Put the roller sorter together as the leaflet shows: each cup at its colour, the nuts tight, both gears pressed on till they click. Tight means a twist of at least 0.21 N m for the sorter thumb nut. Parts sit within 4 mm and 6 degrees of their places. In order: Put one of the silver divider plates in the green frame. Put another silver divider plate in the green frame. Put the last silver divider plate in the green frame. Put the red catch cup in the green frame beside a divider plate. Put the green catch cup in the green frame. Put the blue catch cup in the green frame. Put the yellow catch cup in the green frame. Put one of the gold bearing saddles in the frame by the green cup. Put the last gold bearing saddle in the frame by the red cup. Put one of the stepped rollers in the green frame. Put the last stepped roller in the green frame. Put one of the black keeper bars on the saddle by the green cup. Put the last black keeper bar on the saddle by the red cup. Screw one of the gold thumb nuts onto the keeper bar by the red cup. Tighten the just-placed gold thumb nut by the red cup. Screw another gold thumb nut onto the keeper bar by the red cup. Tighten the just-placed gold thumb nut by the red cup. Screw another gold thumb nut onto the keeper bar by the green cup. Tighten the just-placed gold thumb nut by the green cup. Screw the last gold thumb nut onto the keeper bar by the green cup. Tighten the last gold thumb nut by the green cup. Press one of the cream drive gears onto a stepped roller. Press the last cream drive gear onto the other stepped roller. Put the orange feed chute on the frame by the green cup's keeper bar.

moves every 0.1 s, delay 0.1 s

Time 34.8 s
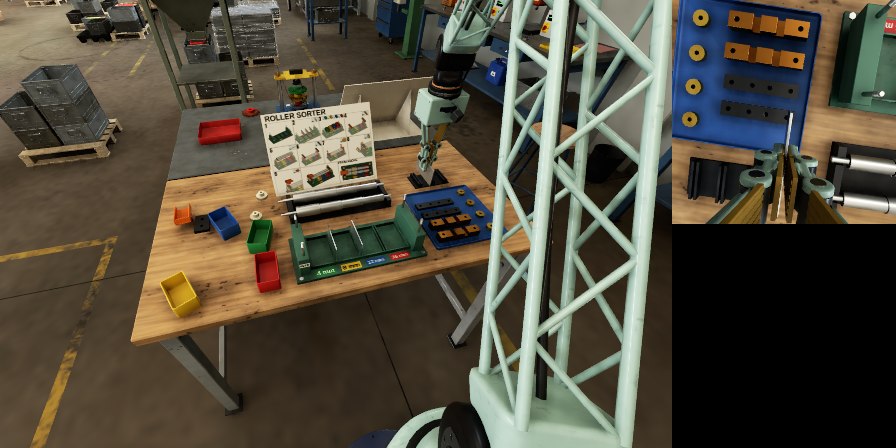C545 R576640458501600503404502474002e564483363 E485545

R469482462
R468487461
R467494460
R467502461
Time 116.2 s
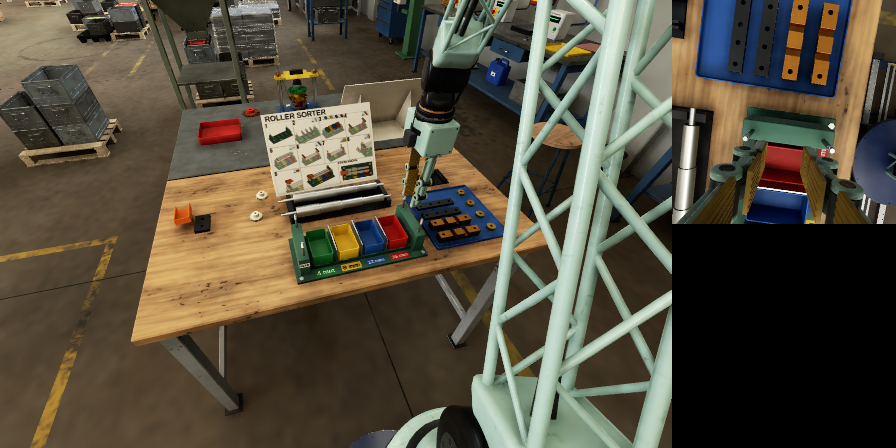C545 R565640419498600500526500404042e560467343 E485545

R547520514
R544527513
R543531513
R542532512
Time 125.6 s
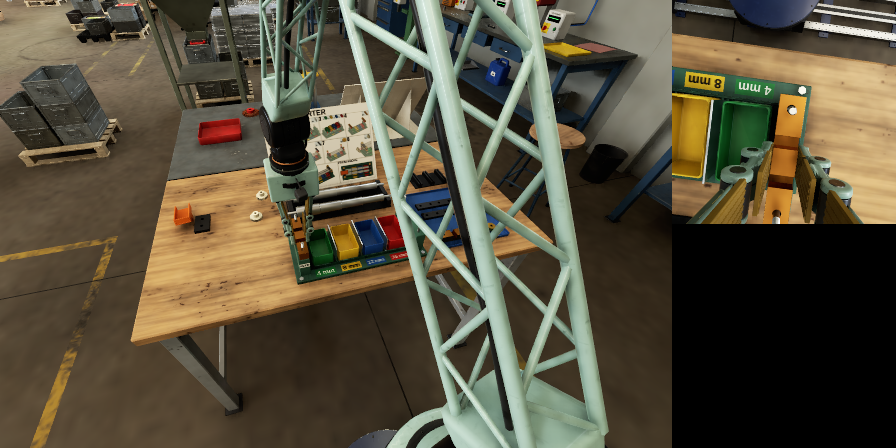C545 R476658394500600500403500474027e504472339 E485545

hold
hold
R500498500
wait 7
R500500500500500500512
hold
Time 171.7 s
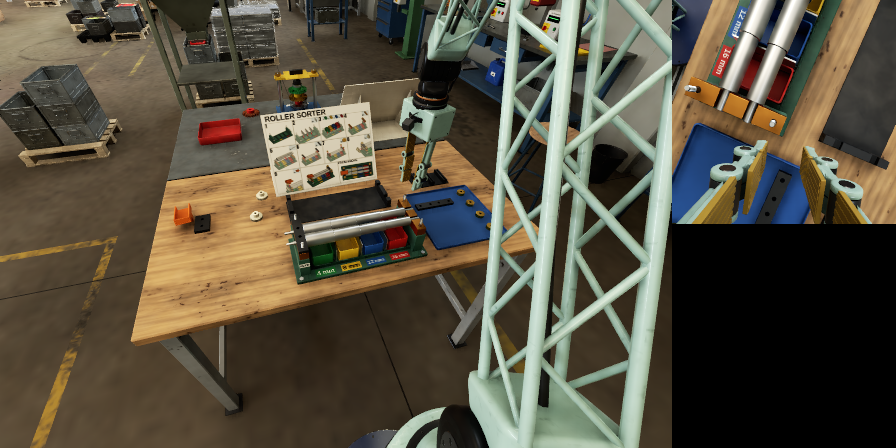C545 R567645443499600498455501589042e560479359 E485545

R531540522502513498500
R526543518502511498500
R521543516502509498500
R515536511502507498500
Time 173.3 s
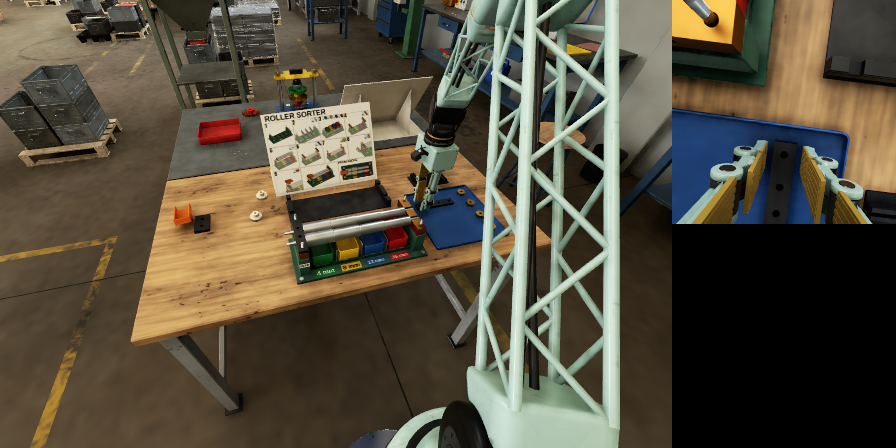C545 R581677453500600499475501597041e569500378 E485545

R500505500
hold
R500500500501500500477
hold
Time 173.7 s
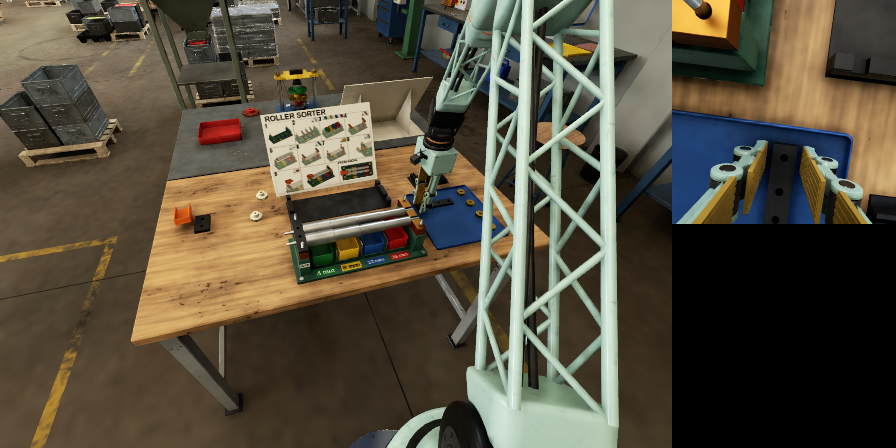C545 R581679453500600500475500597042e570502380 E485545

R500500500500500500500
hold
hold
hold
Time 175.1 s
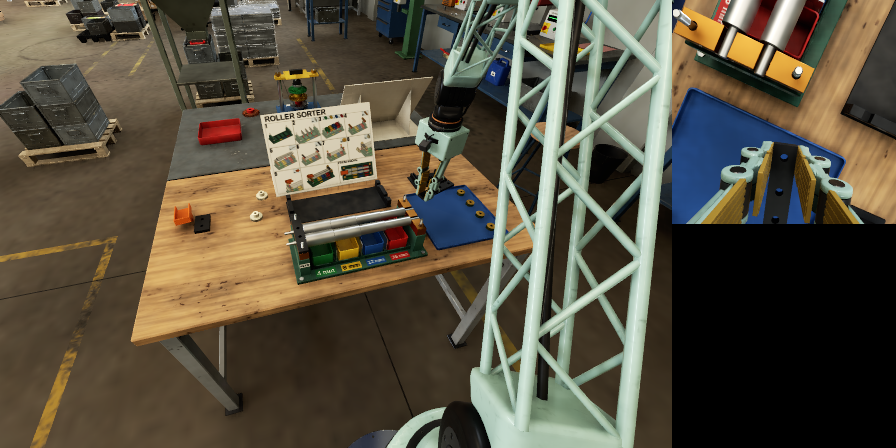C545 R577655442500600502443498582027e566482362 E485545

R490468465497470500500
R489476465497468499500
R489484465497467499500
R489489465498467500500
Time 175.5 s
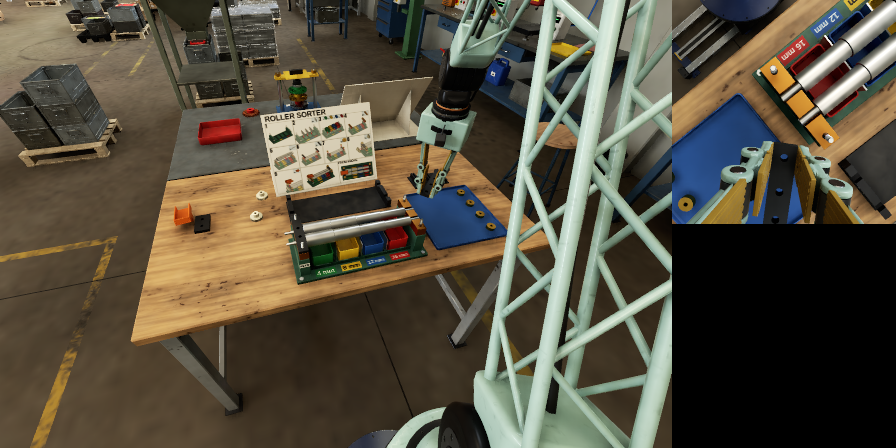C545 R572640424500600502409500541027e561467343 E485545

R489493466498467500500
R489495465499468500500
R490499468499471500500
R492504474499475500500
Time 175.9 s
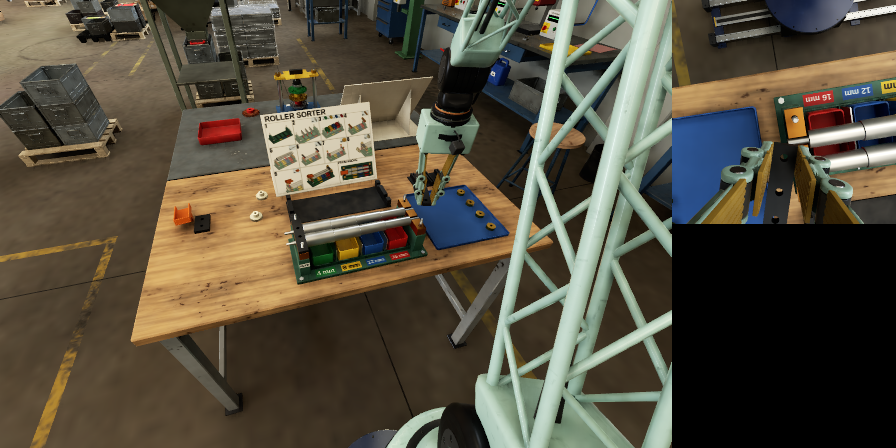C545 R568638411500600501400500498027e559462335 E485545

R495512484498485500500
R498515493
R500510499
hold
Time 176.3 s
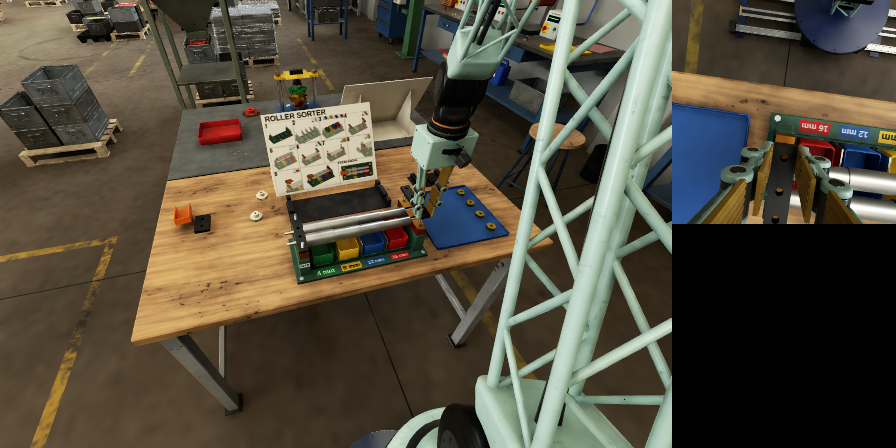C545 R565643403500600499403500474027e558462335 E485545

hold
R500499500
R500500500501500500500
R500502500
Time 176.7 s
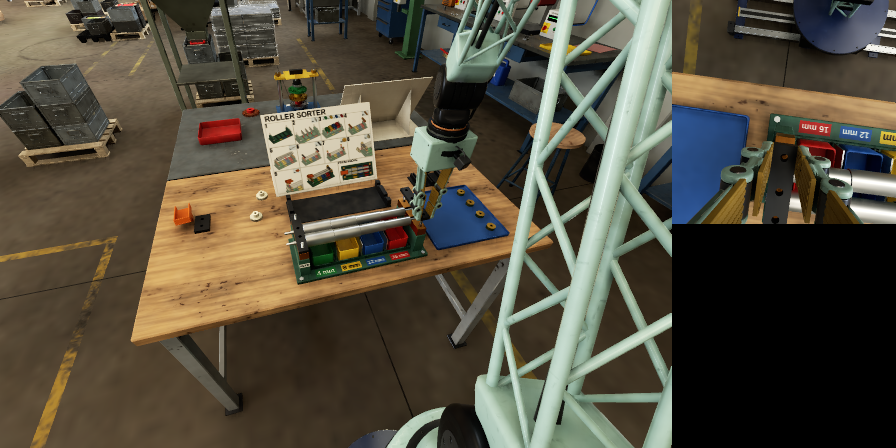C545 R565643403500600500403500474027e558462335 E485545

R500504500
R500504500
R500504500
R500504500
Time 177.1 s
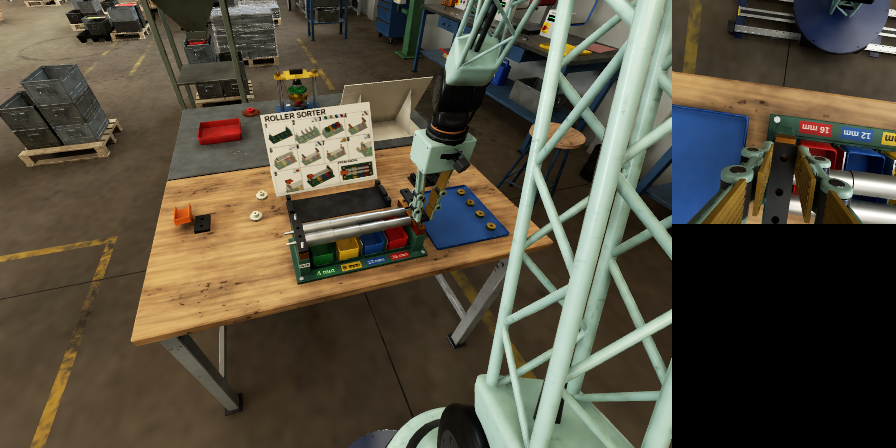C545 R565645403500600500403500474027e558463337 E485545

R500505500
R500505500
R500505500
R500505500
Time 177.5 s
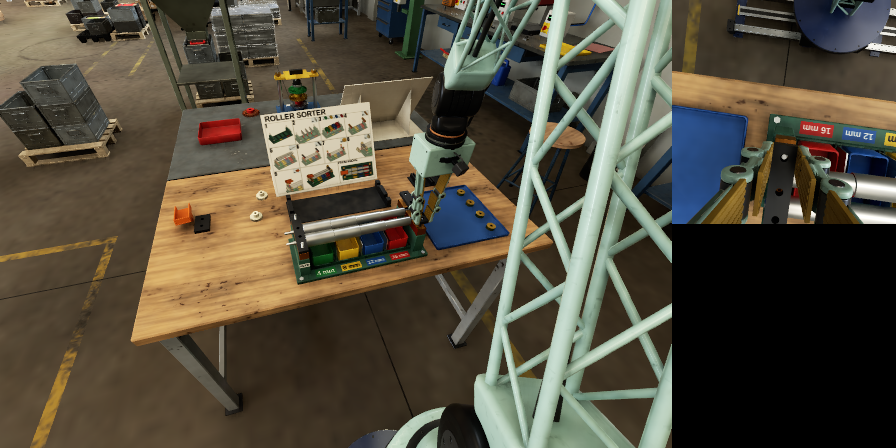C545 R565647403500600500403500474027e559464339 E485545

R500504500
R500504500
R500505500
R500505500
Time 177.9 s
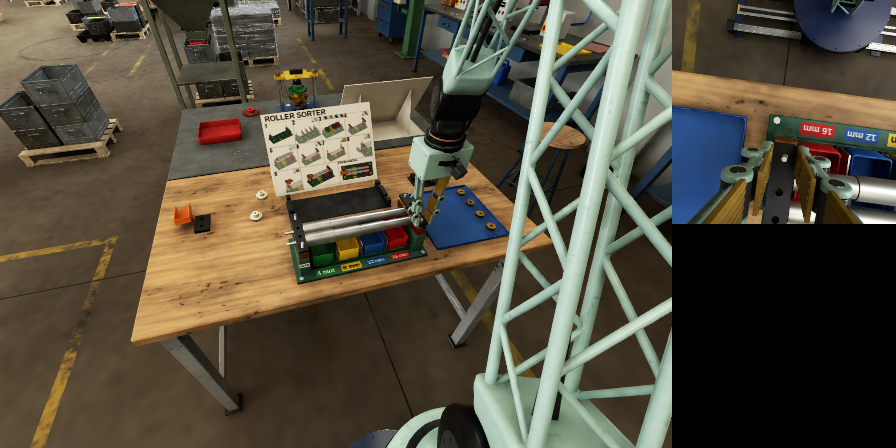C545 R565649403500600500403500474027e559465340 E485545

R500504499
R500504499
R500504500
hold
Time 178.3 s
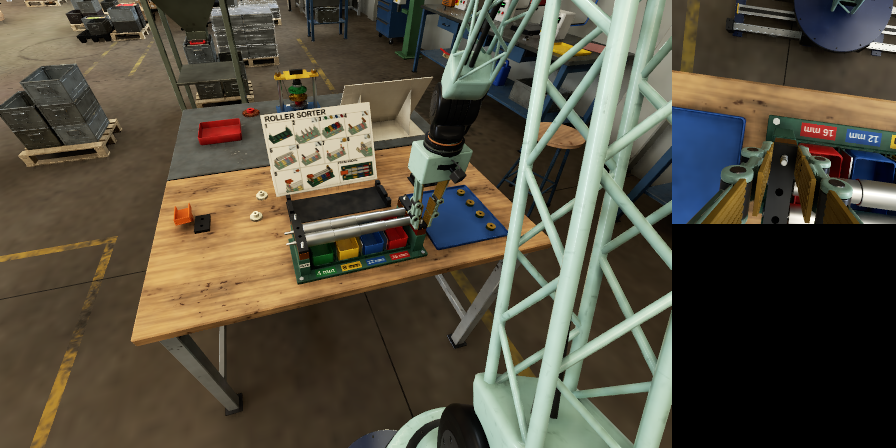C545 R565652403500600500403500474027e559466342 E485545

R500502500
hold
hold
R500499500
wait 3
R500500500500500500511
hold
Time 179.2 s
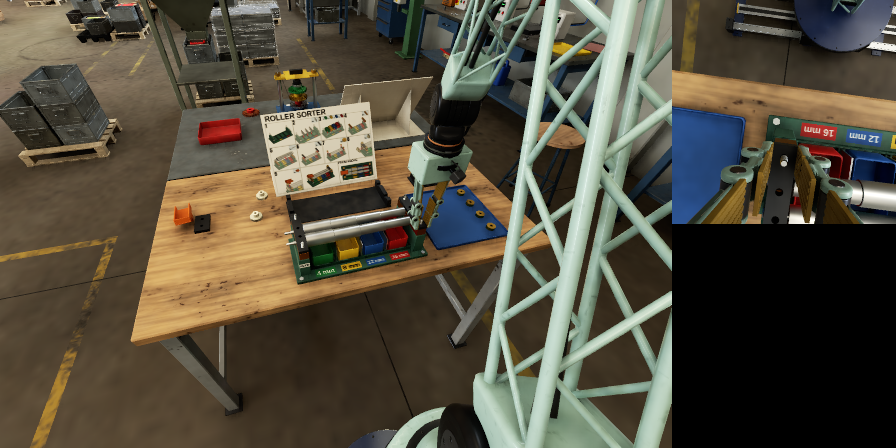C545 R565652403500600500403500474027e559466342 E485545

hold
hold
R500497500
R500491500
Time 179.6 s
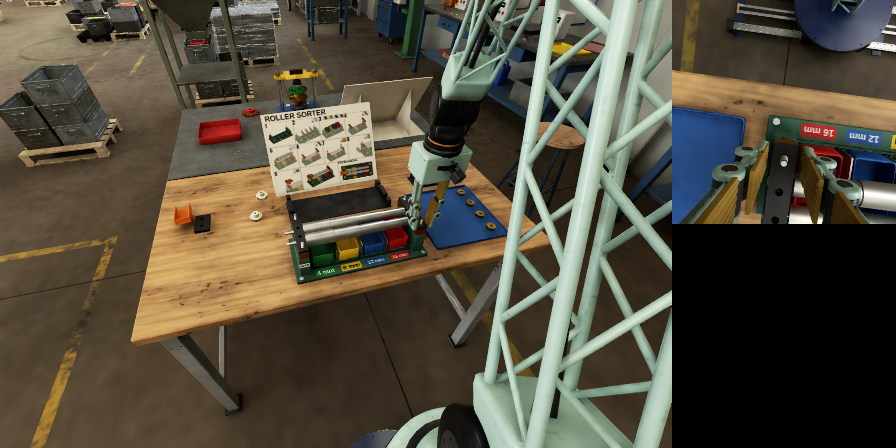C545 R565652403500600500403500474039e559466342 E485545

R502481501500499500507
R508470503500498500500
R518469505500495500500
R533483510500489500500
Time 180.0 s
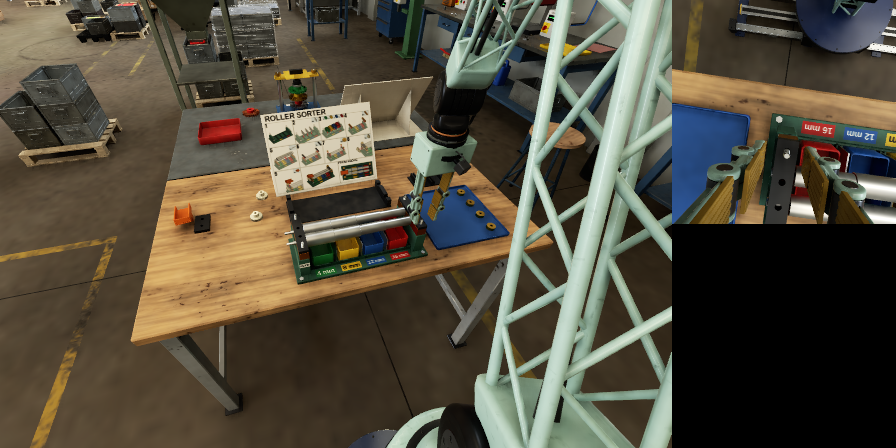C545 R568642404500600501404501472046e560461334 E485545

R544501514499484500500
R548512515499483500500
R546516514500484500500
R545518514501485499500
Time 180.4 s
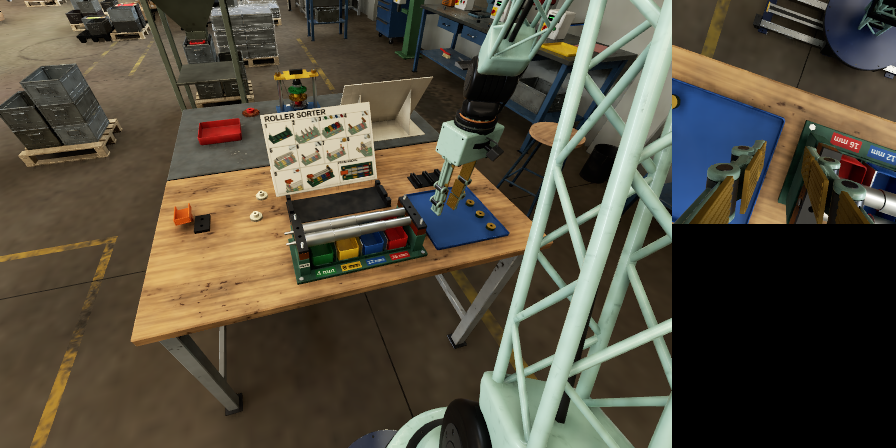C545 R586642410499600500413499450046e572466339 E485545

R545520514501485498500
R544521513501485498500
R544522513501485498500
R545522514501485498500
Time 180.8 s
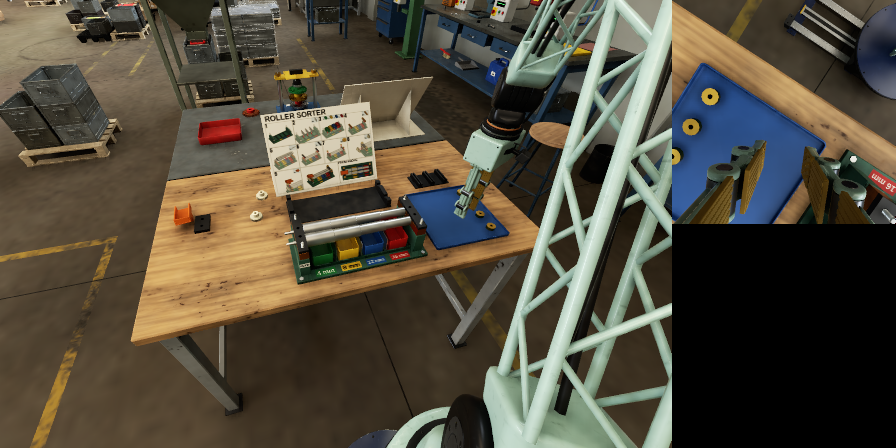C545 R603649415498600499425498434046e581472346 E485545

R545521514501485498500
R545521513501485498500
R543522513501485498500
R538523512502486498500
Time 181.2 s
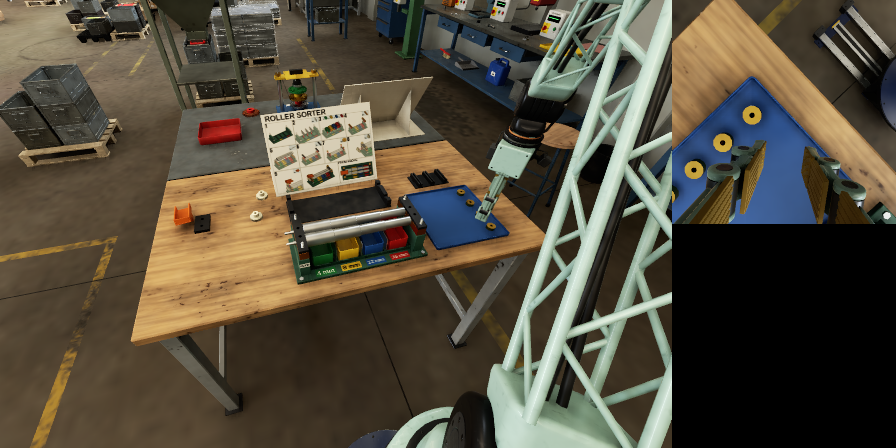C545 R625660421498600499445498417046e597485355 E485545

R530522509502489498500
R517520505
R506516503
R501508501501500498500
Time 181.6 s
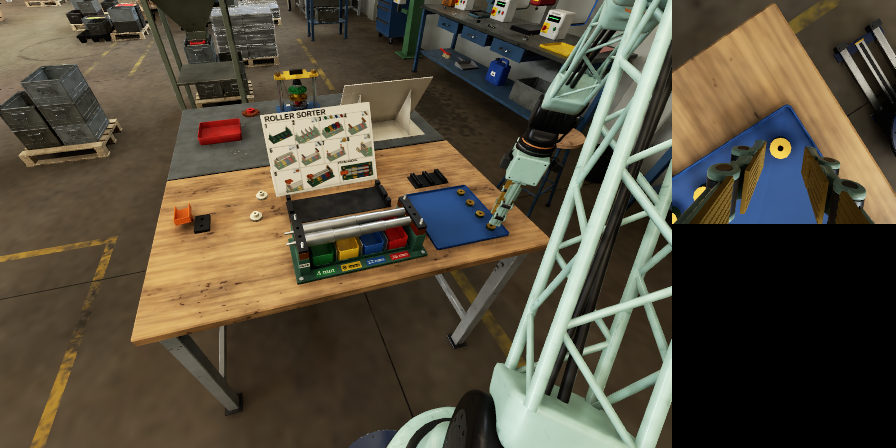C545 R636668425498600499456498410046e604491359 E485545

hold
hold
hold
R499510501
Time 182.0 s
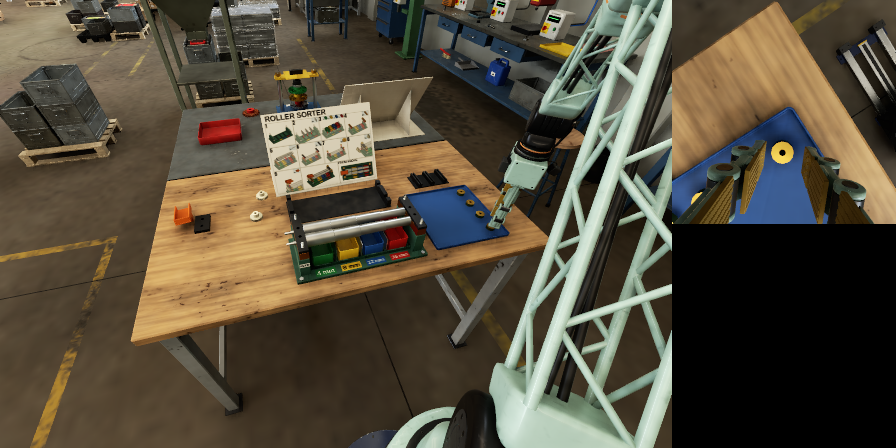C545 R636670425499600500456500410046e604492360 E485545

R499518502
R499521502
R500517500
R500510500
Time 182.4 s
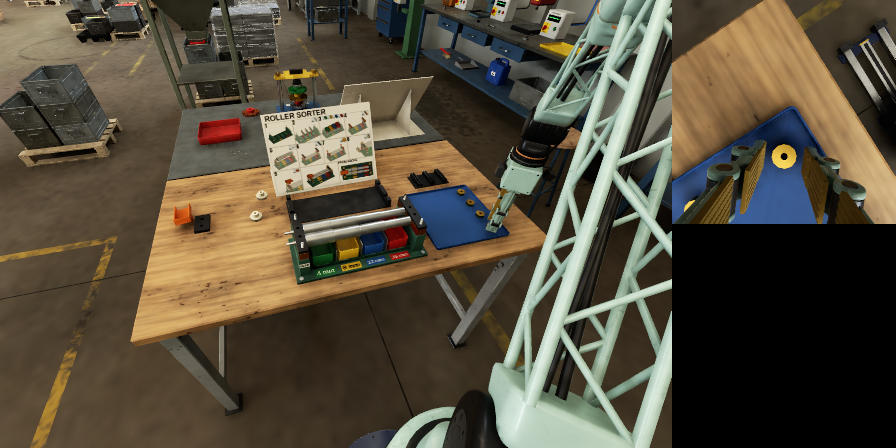C545 R636677426499600500456499410046e605497364 E485545

hold
hold
R500499500500500500475
R500500500
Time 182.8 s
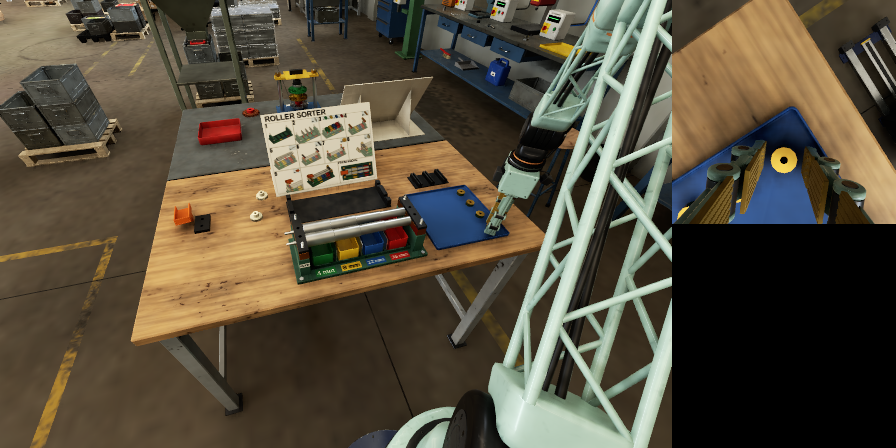C545 R636678426500600500456500410046e606497364 E485545

hold
hold
hold
hold
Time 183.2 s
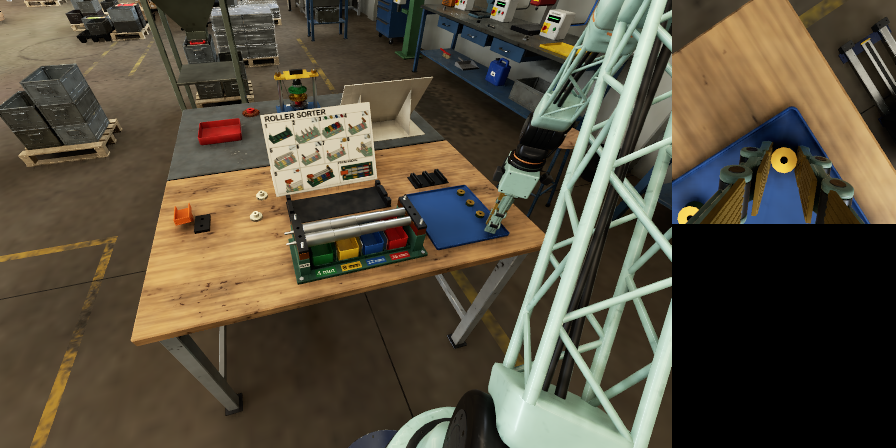C545 R636678426500600500456500410028e605497364 E485545

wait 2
R498490499
R494479498500498500500
R481470494500488500500
R468469490500478500500
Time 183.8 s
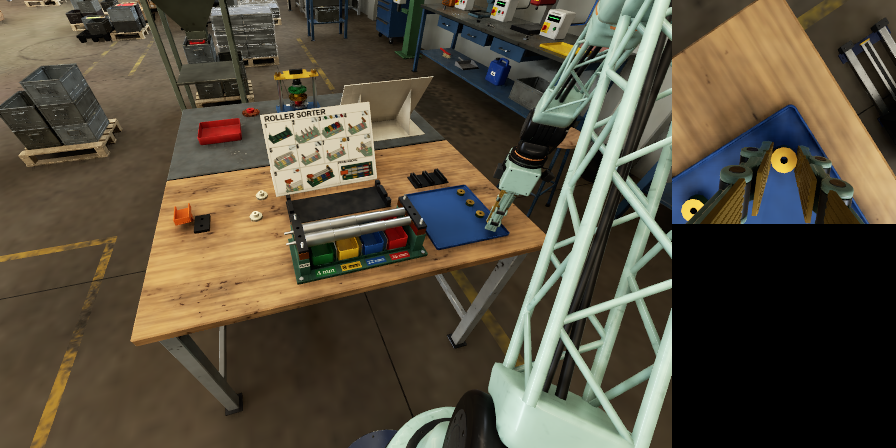C545 R634674425500600500457500410028e604494362 E485545

R459470487499473499500
R455473486499471500500
R454475486498470501500
R454475485498470502500
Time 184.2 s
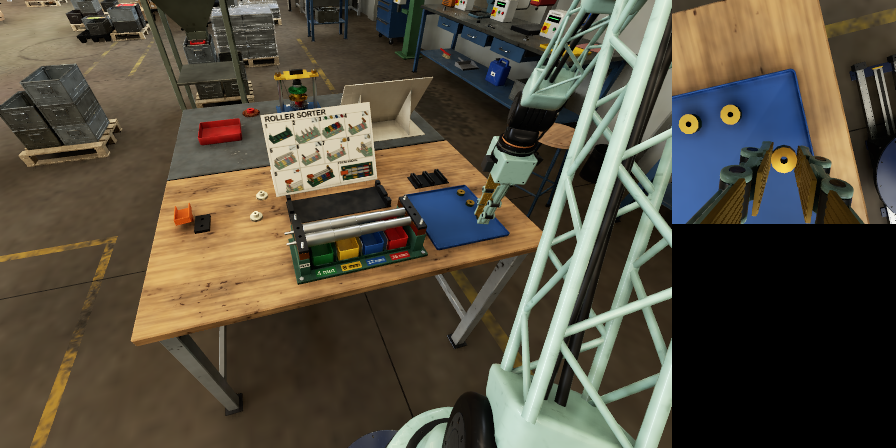C545 R615660419502600502500502400028e587478351 E485545

R453474485498470502500
R454475485498470502500
R454475485498470502500
R453475485498470502500
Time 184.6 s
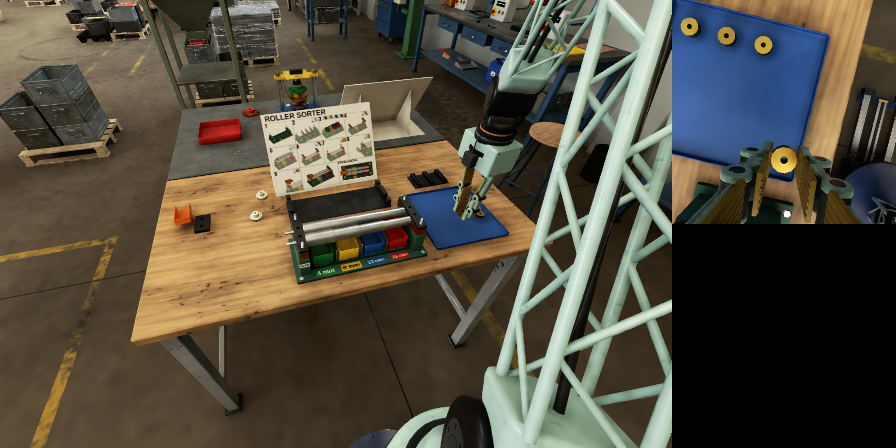C545 R597650413502600501540501408028e576470344 E485545

R452476485498470502500
R452480485498470502500
R456488487499471502500
R463496488499474502500
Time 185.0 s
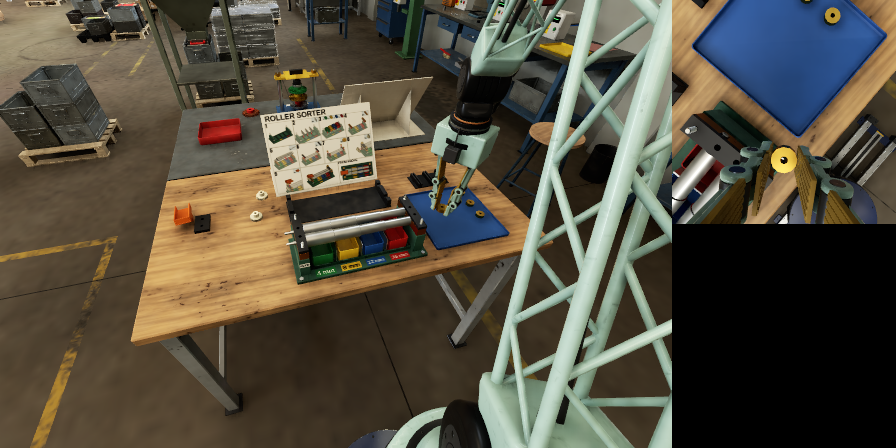C545 R576639406502600501577499436028e563462334 E485545

R477507493499485502500
R489514497499495502500
R498511500
R500503500
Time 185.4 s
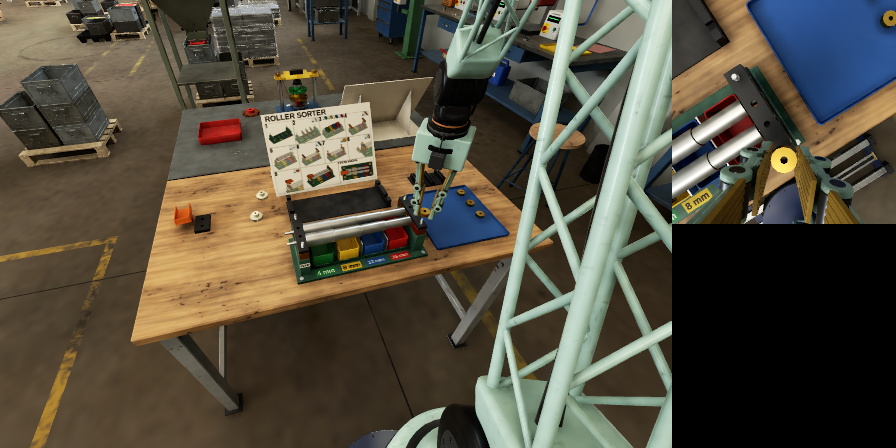C545 R565642402501600500590499457028e558462334 E485545

hold
hold
R500501500
R500503500
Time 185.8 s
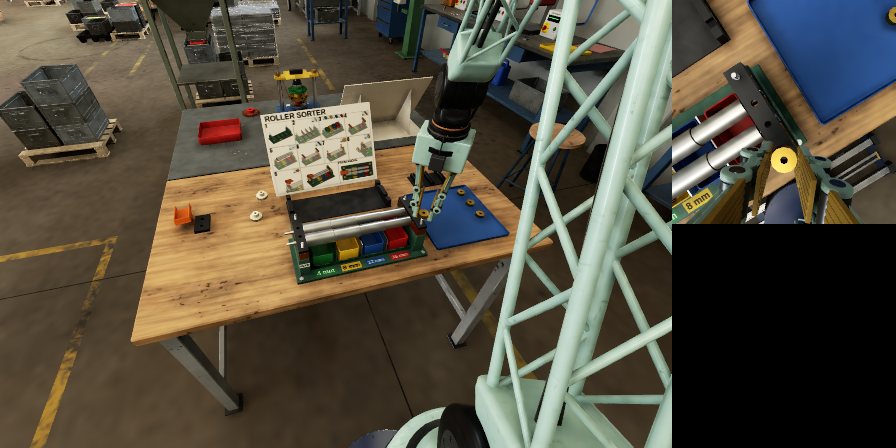C545 R565642403500600500590500457028e558462334 E485545

R500505501
R500505501
R500505500
R500505500
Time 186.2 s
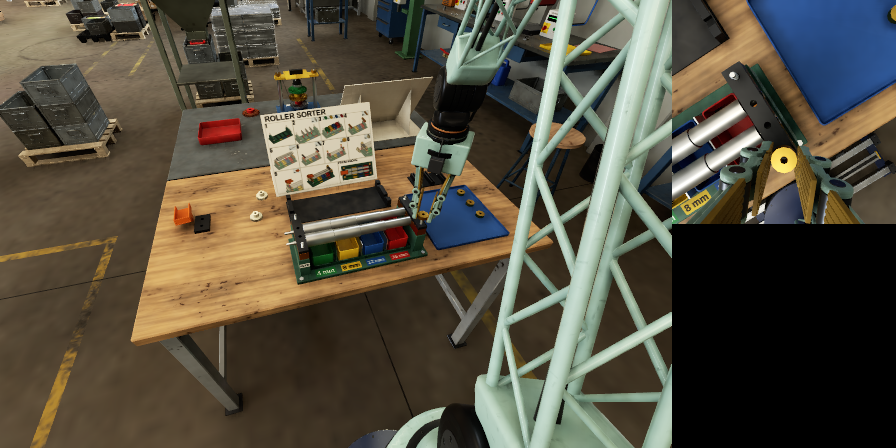C545 R565644403500600500590500457028e558463336 E485545

R500505500
R500505500
R500506500
R500506500
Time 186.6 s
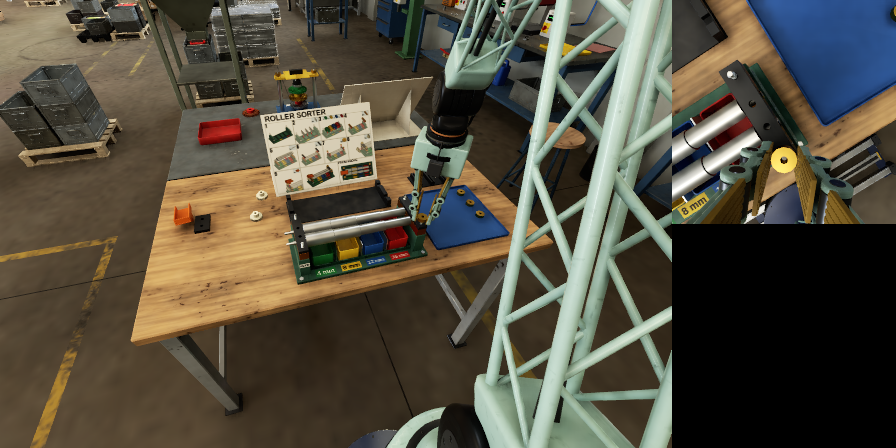C545 R565646403500600500590500457028e559464338 E485545

R500505500
R500503499
R500500500
R500500500500500500490
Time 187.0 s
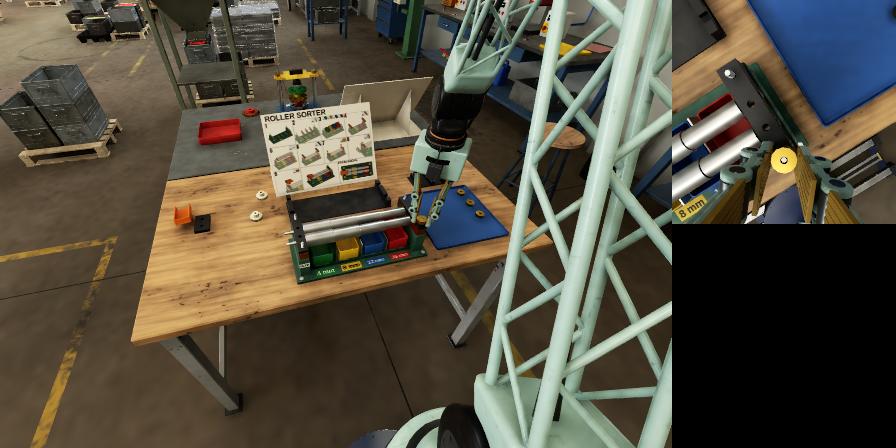C545 R565648403500600500590500457028e559464339 E485545

hold
hold
hold
hold
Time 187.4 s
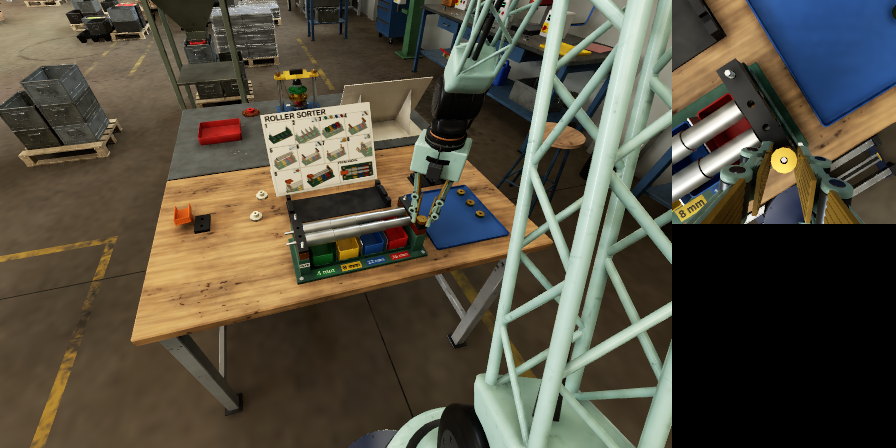C545 R565648403500600500590500457028e559464339 E485545

R500500500500510500500
R500500500500521500500
R500500500500530500500
R500500500500536501500
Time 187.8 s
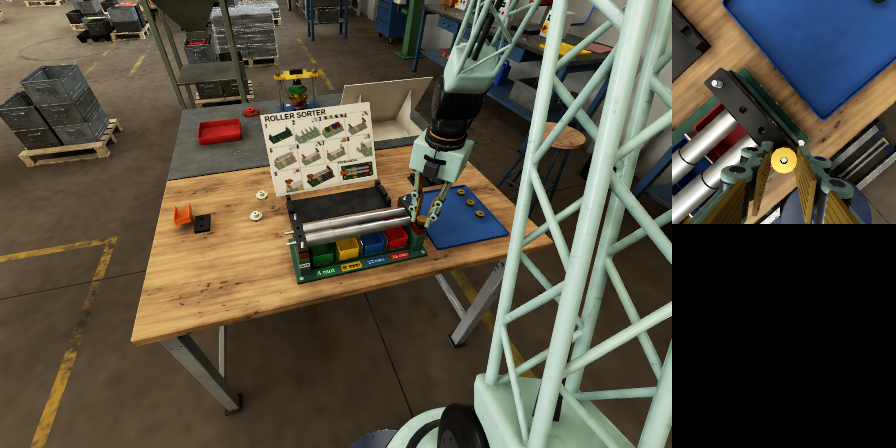C545 R565648403500600500579500439028e559464339 E485545

R500500500500538501500
R500500500500538500500
R500500500500538500500
R500500500500539500500
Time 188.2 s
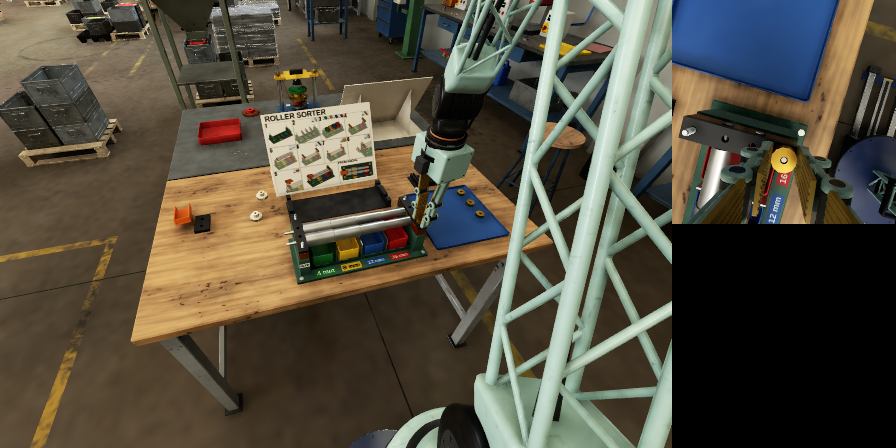C545 R566648403500600500525500403028e559464339 E485545

R500500500500539500500
R500500500500538500500
R500500500500538501500
R500500500500539501500
